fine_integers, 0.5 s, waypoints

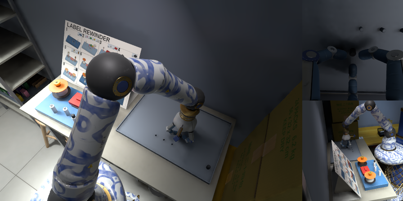R 387 -300 29, 1 -1 -100, 78 63 0, 27, tips 0 -21 133, 19 11 133, -18 11 132. Camera -12 -192 756, 61 5 -79, 12 -99 4
38662,-30048,2913,13495,28291,-44,2665,0,-2130,13265,1867,1077,13266,-1807,1092,13221

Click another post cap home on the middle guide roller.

38465,-29910,1646,13500,28292,-40,2144,0,-1730,13265,1567,877,13266,-1507,892,13221
